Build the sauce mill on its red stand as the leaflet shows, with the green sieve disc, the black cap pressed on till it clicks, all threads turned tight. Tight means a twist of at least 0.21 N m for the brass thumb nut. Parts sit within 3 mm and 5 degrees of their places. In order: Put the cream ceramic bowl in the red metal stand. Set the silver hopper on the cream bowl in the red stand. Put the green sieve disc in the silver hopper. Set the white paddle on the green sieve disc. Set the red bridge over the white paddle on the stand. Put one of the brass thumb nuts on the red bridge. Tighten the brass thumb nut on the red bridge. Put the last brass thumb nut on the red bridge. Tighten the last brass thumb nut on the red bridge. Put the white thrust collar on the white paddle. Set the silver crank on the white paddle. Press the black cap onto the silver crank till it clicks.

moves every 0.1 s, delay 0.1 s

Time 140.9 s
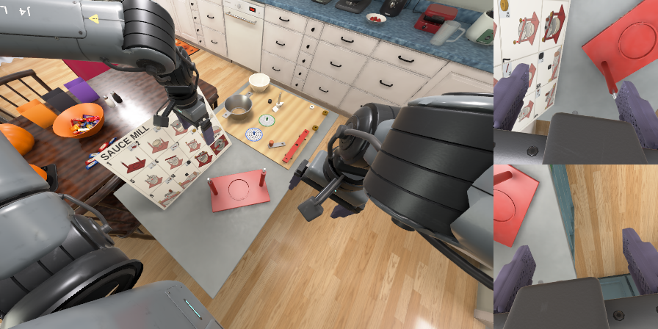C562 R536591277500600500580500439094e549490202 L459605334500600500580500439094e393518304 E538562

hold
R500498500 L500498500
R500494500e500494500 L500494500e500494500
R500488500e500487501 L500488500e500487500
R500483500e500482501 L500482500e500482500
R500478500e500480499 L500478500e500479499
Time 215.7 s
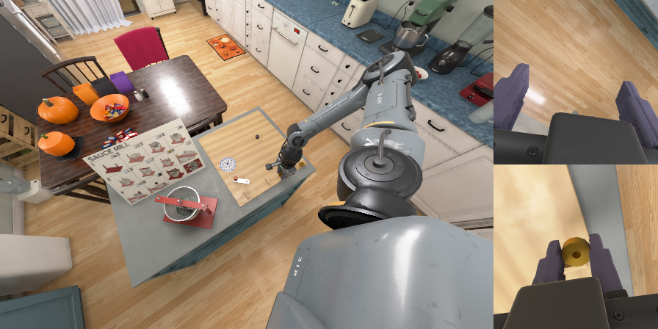C564 R540695333500600500547500412029e590571351 L407605176500600500545500589094e449518116 E437563

R455480477500482500500
R454480478500483500500
R454480478500483500500
R456480477500482499500
R455480477500482499500
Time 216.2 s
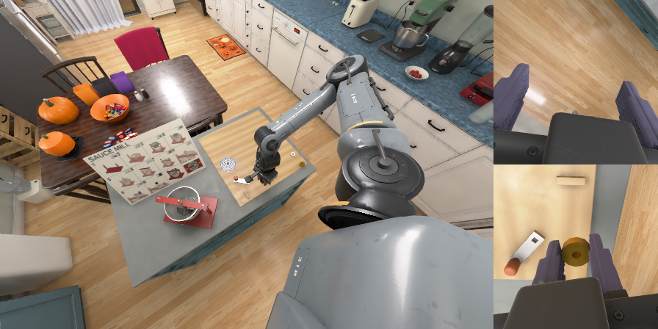C564 R515683320500600500574500432029e568578358 L407605176500600500545500589094e449518116 E437563

R454480478500483500500
R455480478500483500500
R456480478500482500500e442490493
R455480477499482500500e439475489
R454480478499483500500e442470485
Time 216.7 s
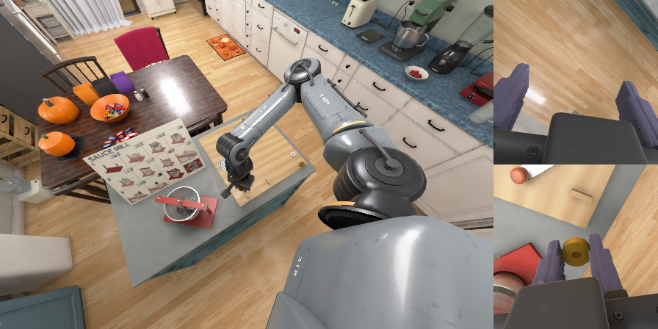C564 R490672307500600500592500462029e536578358 L407605176500600500545500589094e449518116 E437563

R455479478500483500500e447470481 Le500500500
R456479478500482500500e453474478
R456480478500483500500
R457481478500484500500e463481476
R463488482500486501500e469480476
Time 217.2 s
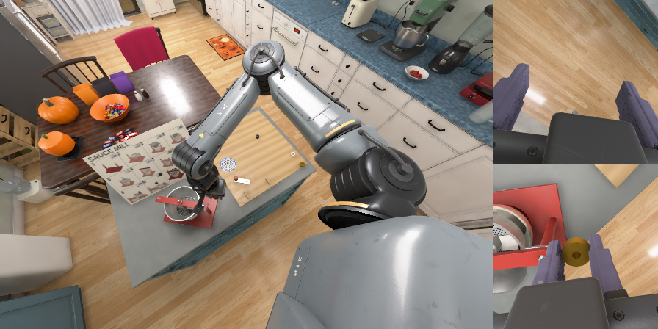C564 R465660295501600500600499494029e507563347 L407604176500600500545500589094e449517116 E437563

R472496487500489501500e477488480
R486504492500494500500
R495509498
R500507501
hold
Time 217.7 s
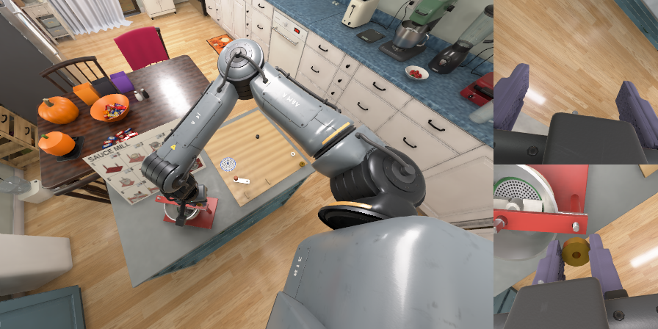C564 R453659288500600501599500511029e496559338 L407604176500600500545500589094e449518116 E437563

R500500500
hold
hold
R500504500
R500509500499500500500
R500514499
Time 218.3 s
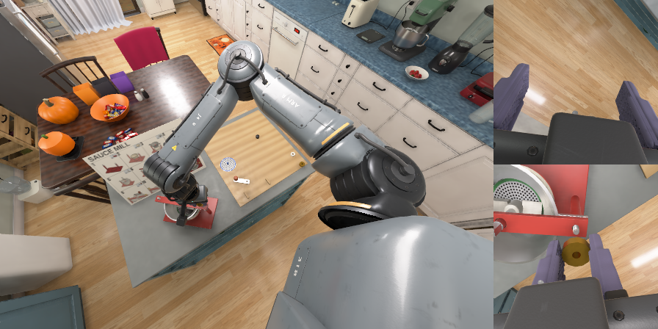C564 R453661288500600501599500511029e496559338 L407605176500600500545500589094e449518116 E437563

R500518500
R500517500
R500513500
R500509500
R500507500
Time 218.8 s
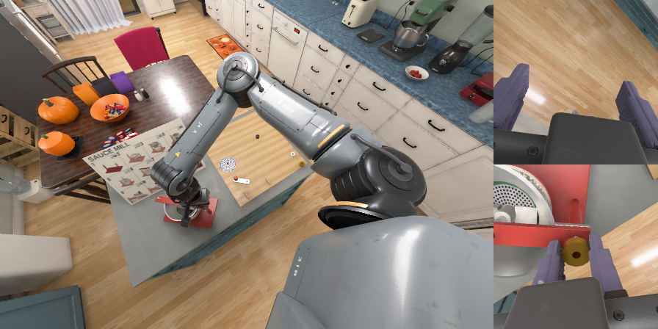C564 R453669288500600500599500511029e495565337 L407605176500600500545500589094e449518116 E437563

R500504500500499500500
hold
hold
R499501499500514500500
R499501499500530500500
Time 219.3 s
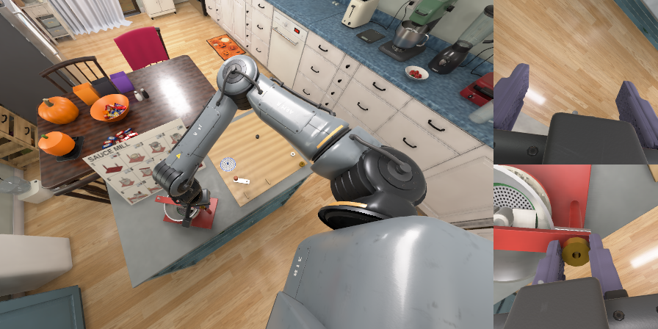C564 R453671288500600500599500512029e495566337 L407605176500600500545500589094e449518116 E437563

R499501499500540500500
R499501499500547500500
R499501499500551501500
R499501500500551501500e503509502
R498501500500551500500
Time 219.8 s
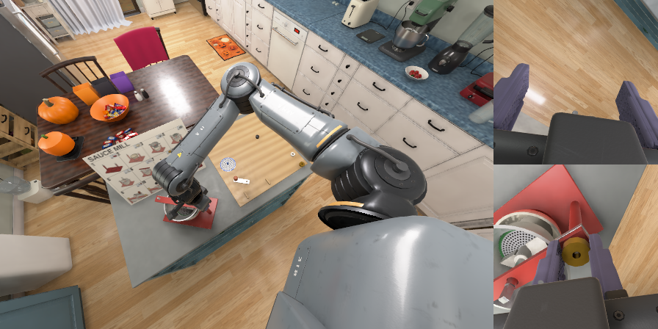C564 R453671288500600500579500439029e497571339 L407605176500600500545500589094e449518116 E437563

R498501500500551501500
R498501500500551501500e500501500
R498501500500551501500
R498501500500552500500e501505500
R498501501500552500500e498498498
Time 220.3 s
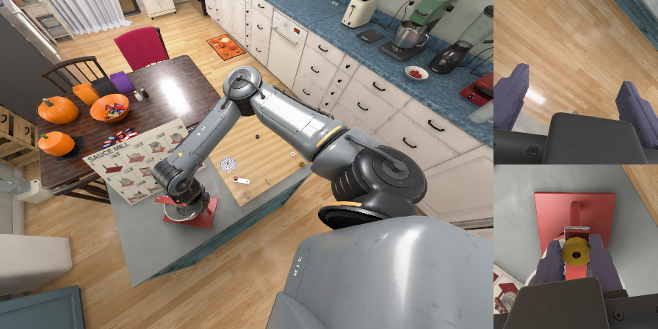C564 R453671288500600500495500400029e497574339 L407605176500600500545500589094e449518116 E437563

R498501501501551501500e498495499
R498501501501551501500
R498501501501551500500e499500499
R498501501500551500500e498499498
R499501502500551500500e499502499
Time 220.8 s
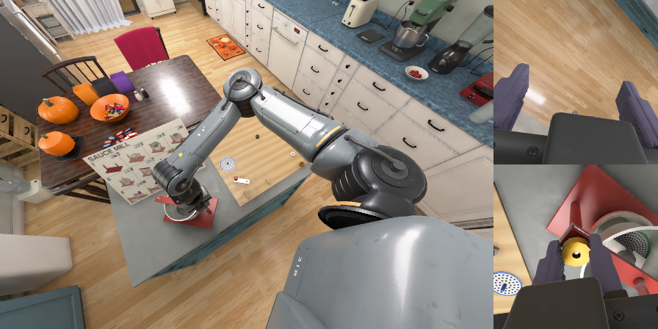C564 R453671288500600500415500448029e497574339 L407605176500600500545500589094e449518116 E437563

R499501502501552500500e498497499
R499501502501552500500
R499501502501551500500e499500499
R499501502500551500500e499498499
R500501502500551500500
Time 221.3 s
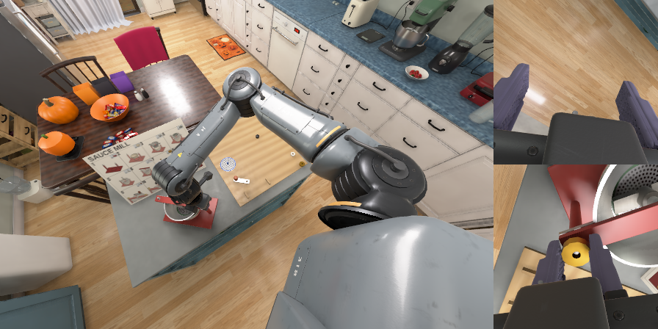C564 R453671288500600500409500541029e497573339 L407605176500600500545500589094e449518116 E437563

R500501501500551500500e499501499
R500501501500551499500e498496499
R500501501500551499500
R500501501500550500500
R500501501500544500500e502506501
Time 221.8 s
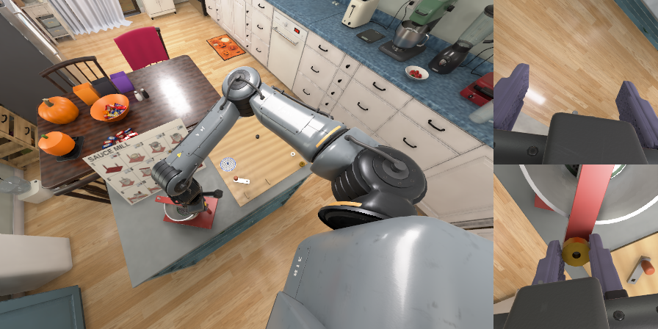C564 R453671288501600500483500598029e497574339 L407604176500600500545500589094e449518116 E437563

R500501501500534500500
R500501500500520500500
hold
hold
hold
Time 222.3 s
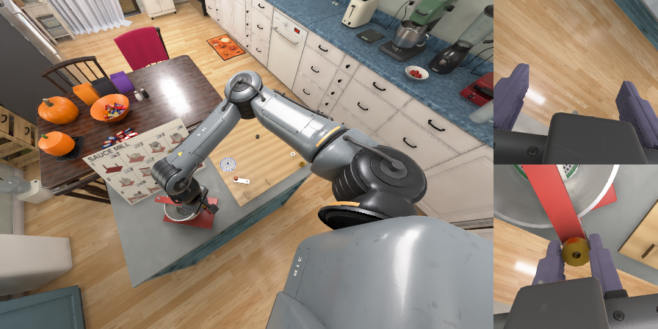C564 R453671288500600500534500594029e498576339 L407604176500600500545500589094e449517116 E437563

R500501500500500500510
R500501500500500500509
hold
hold
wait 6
R500500500500492500500
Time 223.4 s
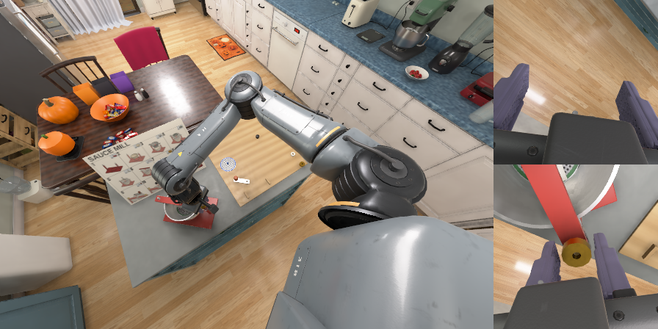C564 R453671288500600500534500594038e498576339 L407604176500600500545500589094e449517116 E437563

R500500500500479500500
R500500500500467500500
R500500500500457500500
R500500500500452500500e495489497
R500500500500450500500
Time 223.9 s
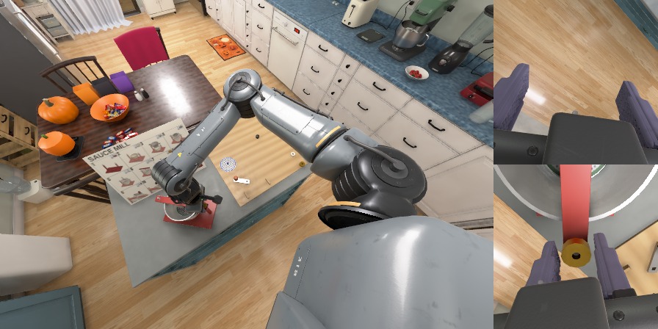C564 R453671288501600500487500599038e497574339 L407604176500600500545500589094e449517116 E437563

R500500501500450500500
R500500500500450500500e497489498 Le499500500
R500499500500451500500
R500500500500451500500
R500500500500450500500e496487497
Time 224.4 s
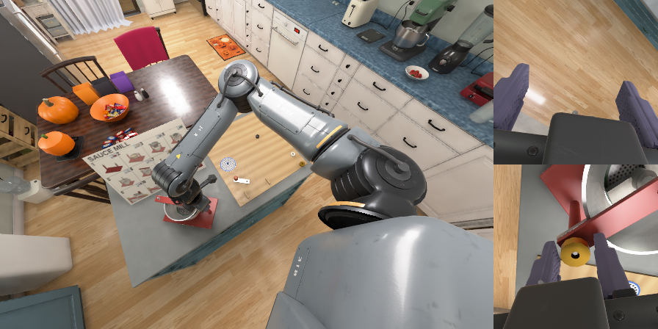C564 R453671288500600500411500546038e495568337 L407604176500600500545500589094e449518116 E437563

R500500500500450500500
R500500500500450500500
R501500500500451500500e496488495
R500499500500451500500
R500500500500450500500
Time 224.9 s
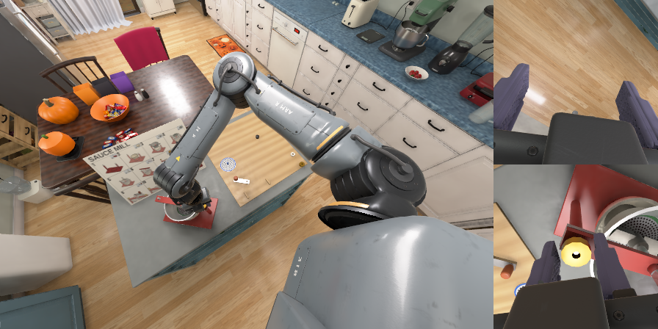C564 R453672288500600501411500454038e493562335 L407605176500600500545500589094e448518116 E437563

R500500500499450500500
R500500500499450500500e499495498
R499500500500450500500
R500500500500450500500e500499500
R500500500500451500500e502503503
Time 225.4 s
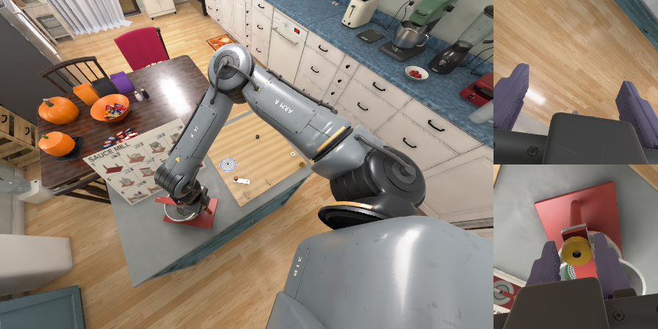C564 R453672288500600500487500401038e492558333 L407605176500600500545500589094e449518116 E437563

R500500500500451500500e502503503
R500500500500450500500e501503501
R500500500500450500500
R500500500500451500500
R500500500500451500500
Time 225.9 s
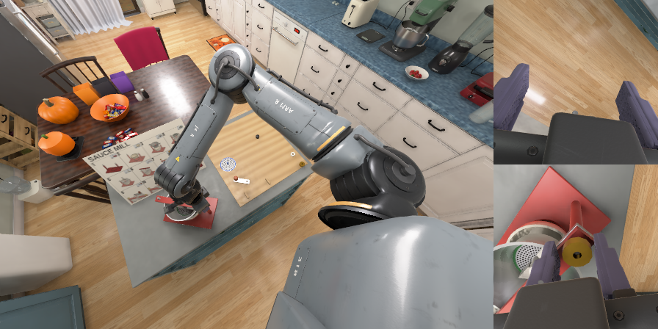C564 R453671288500600500574500433038e492558333 L407605176500600500545500589094e449518116 E437563

R500500500499454500500e499496498
R500500500499461500500
R500500500500474500500
R500500500500489500500e500499500
R500500500500497500500
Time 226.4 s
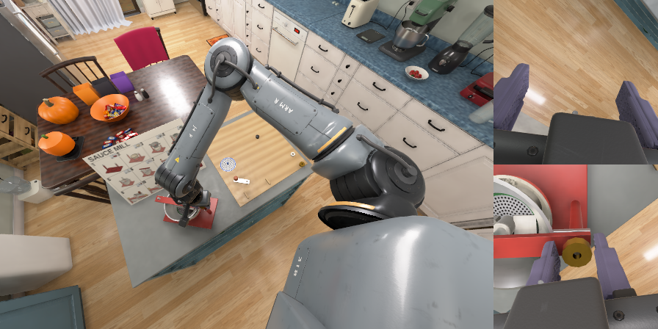C564 R453671288500600499600500502038e491555332 L407605176500600500545500589094e449518116 E437563

hold
R500499500500500500462
hold
R500500500
hold
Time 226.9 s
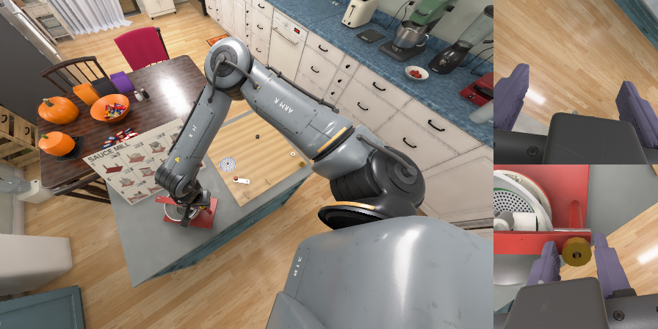C564 R453671288500600499600500505036e491555332 L407605176500600500545500589094e449518116 E437563

hold
hold
R499500500500508500500
R499500500500521500500
R499501500500534500500
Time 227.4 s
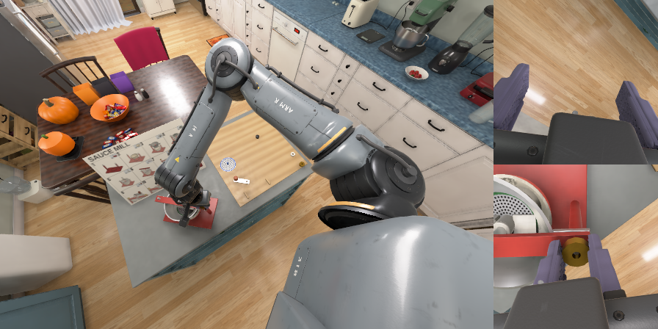C564 R453671288500600499600500496027e491555332 L407605176500600500545500589094e449518116 E437563

R499501500500544500500
R499501500500549500500
R499501500500551500500
R499501500500551500500
R499501500500551500500
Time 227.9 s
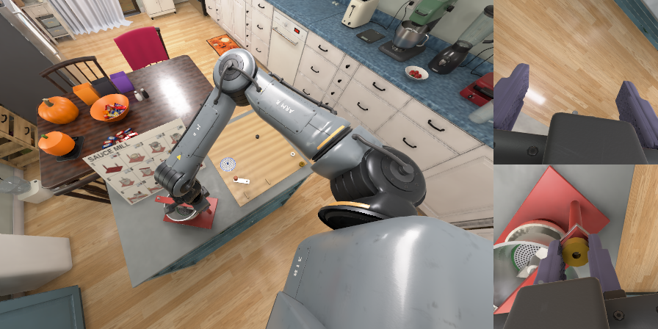C564 R453671288499600499561500421027e494562336 L407605176500600500545500589094e449518116 E437563

R499501500500551500500e502510502 Le500500500
R498501500500551500500
R498501500500550500500
R498501501500551500500
R498501501500551500500
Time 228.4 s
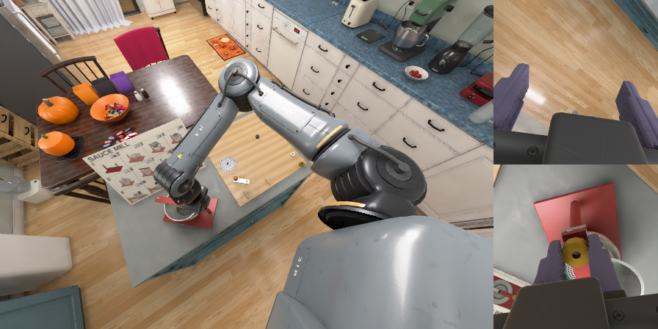C564 R453671288499600500470500405027e495568338 L407605176500600500545500589094e449518116 E437563

R498501501500551500500e502510501
R499501501500551500500
R499501501500551500500
R499501501500551500500e500503500
R499501501500551500500e498496499
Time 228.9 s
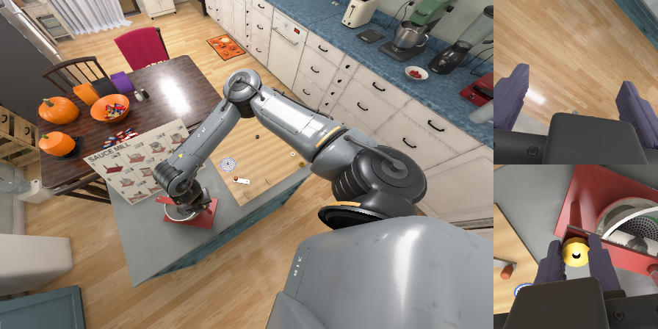C564 R453672288500600500404500472027e497575339 L407605176500600500545500589094e448518116 E437563

R499501501500550500500
R499501501500551500500e499500499
R499501501500551500500e498496499
R500501501500551500500
R500501501500551500500e500500500
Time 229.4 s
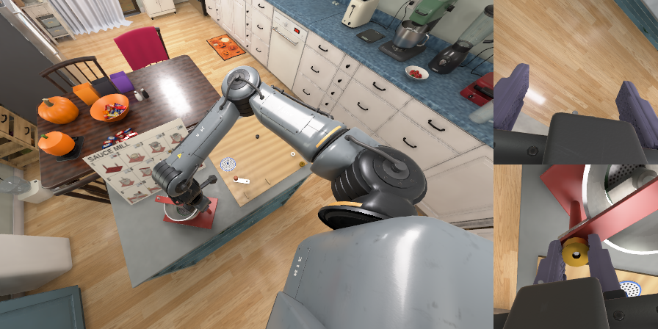C564 R453671288500600500422500563027e496572338 L407604176500600500545500589094e449517116 E437563

R500501501500551500500
R500501501500550500500e501505500
R500501501500550500500
R500501501500546500500
R500501500500539500500
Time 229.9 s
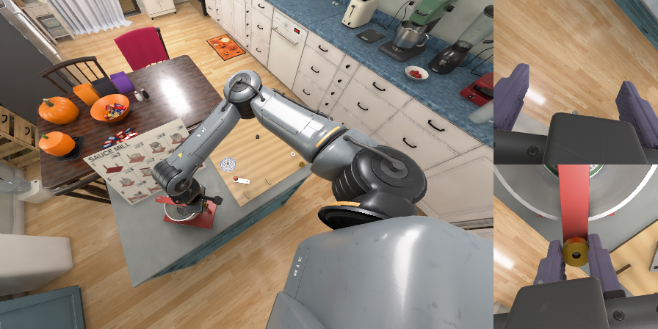C564 R453672288500600500507500600027e497576339 L407605176500600500545500589094e449518116 E437563

R500501500500527500500
R500501500500512500500
hold
hold
R500501500500500500511
hold
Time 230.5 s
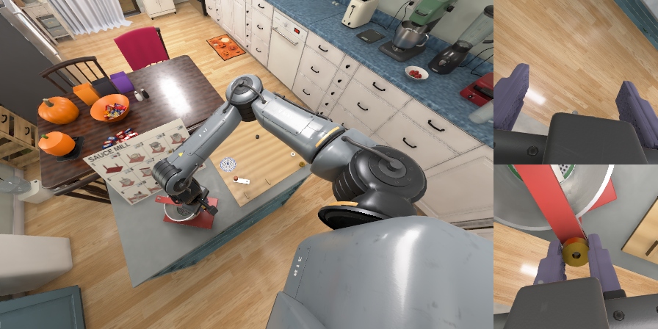C564 R453672288500600500539500592027e498579339 L407605176500600500545500589094e449518116 E437563

hold
hold
R500500500500497500500e498496499
R500500500500485500500e497492499
R500499500500470500500
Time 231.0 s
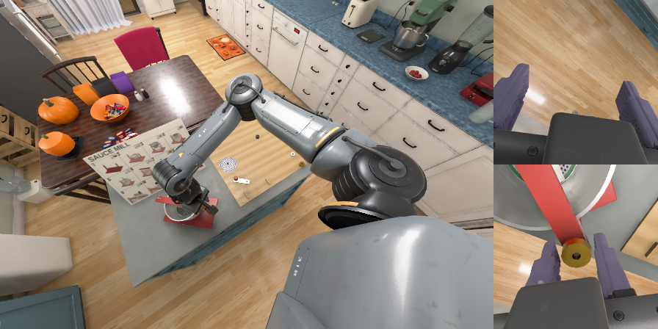C564 R453672288500600500535500594038e498578339 L407605176500600500545500589094e449518116 E437563

R500499500500458500500
R500500500500450500500
R500500500500447500500
R500500500500447500500e495486497
R500500500500446500500
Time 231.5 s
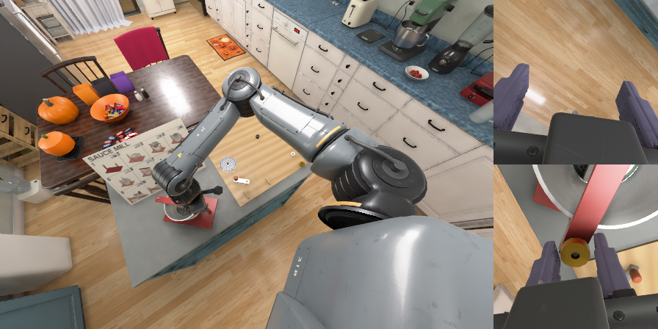C564 R453671288500600500450500587038e497573339 L407604176500600500545500589094e449518116 E437563

R500500500500446500500
R500500500500447500500
R500500500500447500500e496487497
R500500500500446500500
R500500500500446500500
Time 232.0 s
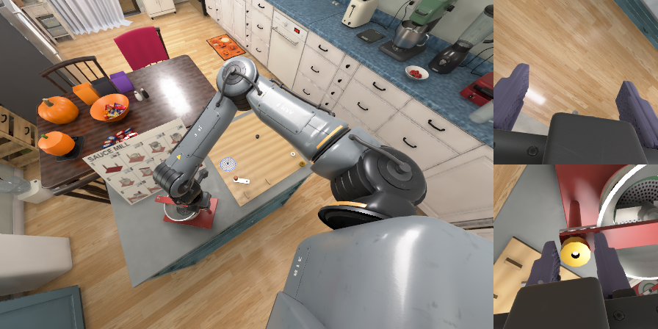C564 R453672288500600500400500502038e495567337 L407604176500600500545500589094e449518116 E437563

R501500500500447500500e496488495
R500499500500447500500
R499500500500446500500
R500500500500446500500e495486493
R500500500500447500500e499494499
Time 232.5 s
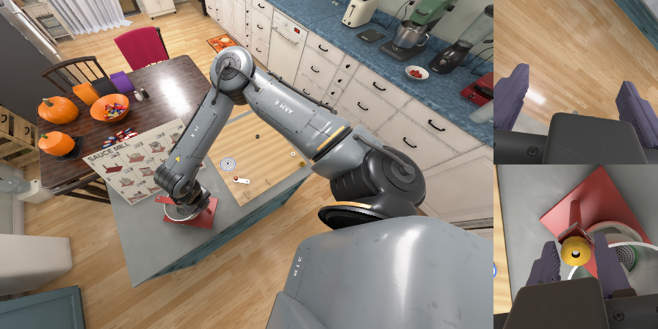C564 R453672288500600500448500415038e492560334 L407604176500600500545500589094e449518116 E437563

R500499500500447500500
R500501500500447500500e502502503
R500500500500446500500
R500500501500446500500e501500501
R499499500500446500500
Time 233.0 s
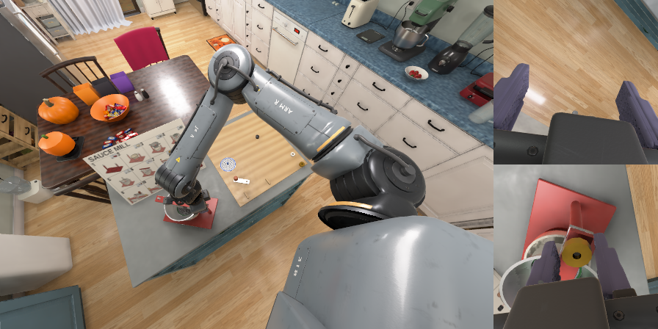C564 R453672288499600500547500412038e492558333 L407605176500600500545500589094e448518116 E437563

R501501500500447500500
R500500499500447500500
R500500500500447499500e499499499
R500500500500448499500
R500500500499454500500
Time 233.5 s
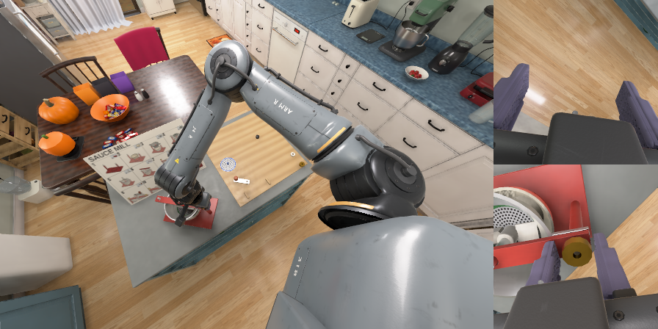C564 R453672288500600500600500494038e491556332 L407605176500600500545500589094e449518116 E437563

R500499500499464500500
R500500501500480500500
R500500500500493500500
R500500500
R500500500500500500462
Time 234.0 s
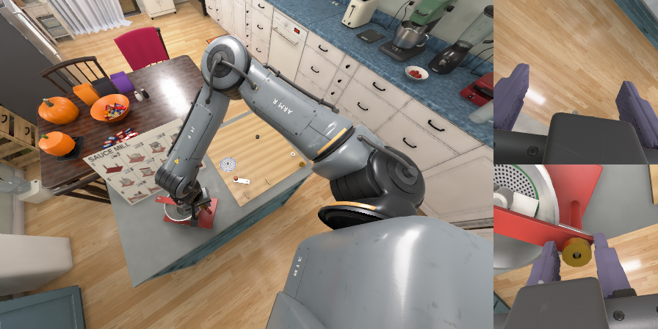C564 R453672288500600499592500538038e490553330 L407605176500600500545500589094e449518116 E437563

hold
hold
hold
hold
hold
R500500500500503500500
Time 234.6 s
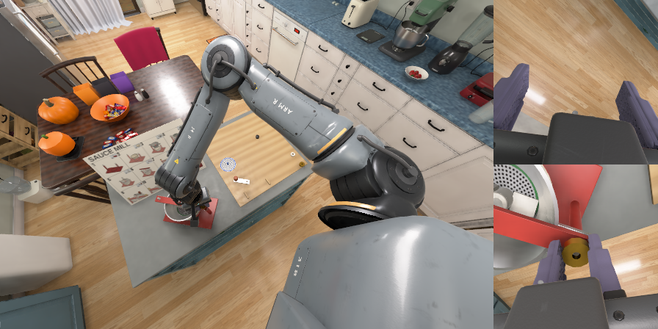C564 R453672288500600499593500538027e490553330 L407605176500600500545500589094e449518116 E437563

R500500500500514500500
R500500500500528500500
R499500500500539500500
R499500500500546500500
R499500500500549500500
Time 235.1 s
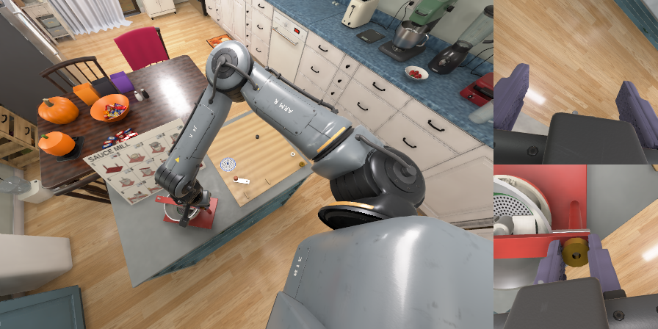C564 R453672288500600499600500491027e491556332 L407605176500600500545500589094e448518116 E437563

R499500500500550500500
R499500500501550500500
R499500500501550500500
R499500500500550500500e503509503
R499500500500550500500
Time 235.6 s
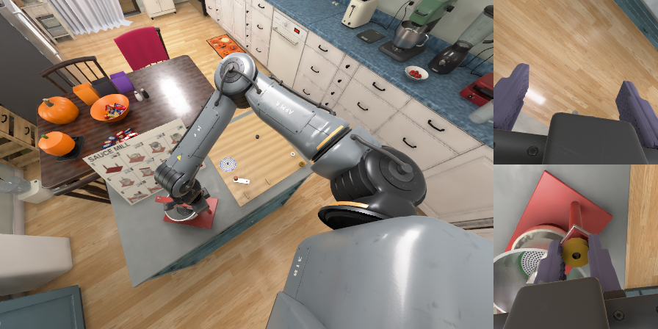C564 R453672288500600500549500413027e494564336 L407605176500600500545500589094e448518116 E437563

R498500500500550500500
R498500500500550500500
R498500501500550500500
R498500501500550500500e501509501
R499500501501550500500
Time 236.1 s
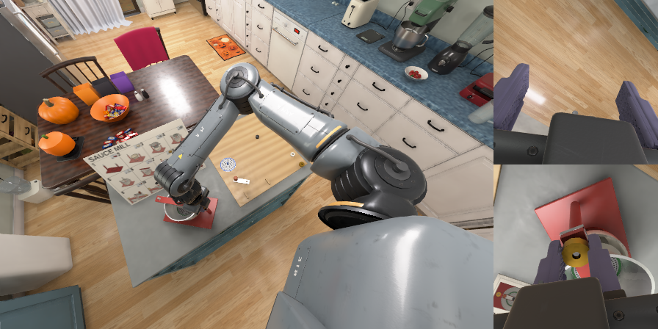C564 R453672288500600500457500410027e496570338 L407605176500600500545500589094e448518116 E437563

R499500501501550500500
R499500501500550500500
R499500501501550500500e501506500
R499500501501550500500e498497498
R499500501500550500500
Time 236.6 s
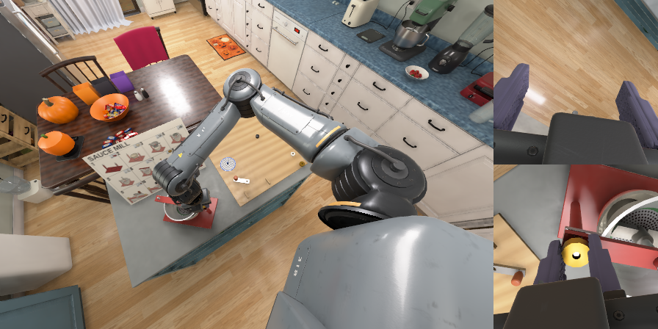C564 R453672288500600500401500484027e497575339 L407604176500600500545500589094e449518116 E437563

R499500501500550500500e498497499
R499500501500550500500e497496498
R500500501500550500500
R500500501500550500500e499500499
R500500501500550499500e498496499
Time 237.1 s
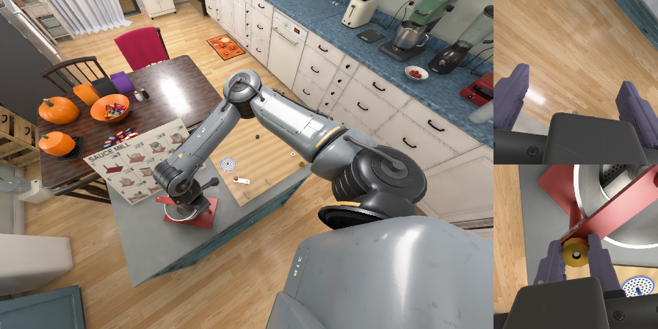C564 R453672288500600500431500572027e497575339 L407605176500600500545500589094e449518116 E437563

R500500501500550499500
R500500501500550500500
R500500501500549500500e502506501
R500500501500542500500
R500500500500533500500
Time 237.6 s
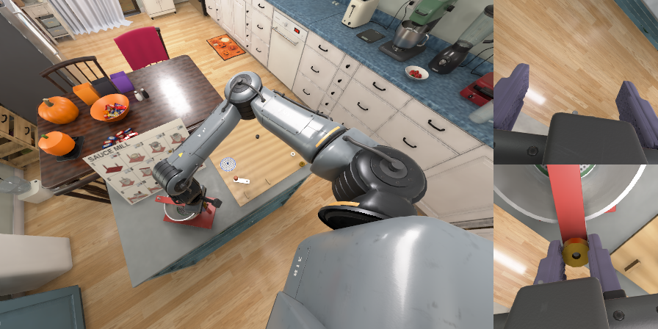C564 R453672288500600500517500598027e498576339 L407605176500600500545500589094e449518116 E437563

R500500500500519500500
hold
hold
R500500500500500500511
hold
hold
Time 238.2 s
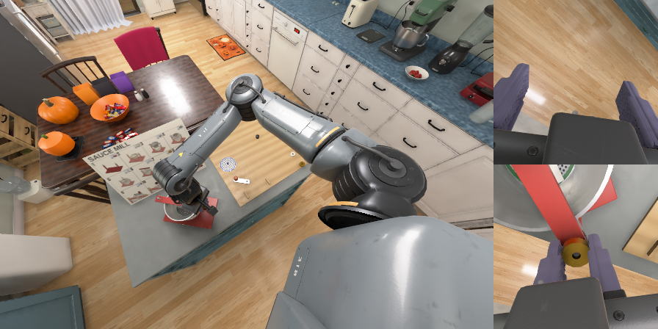C564 R453672288500600500540500592027e498578339 L407604176500600500545500589094e449518116 E437563

hold
hold
hold
R500500500500498500500
R500500500500485500500
R500500500500470500500
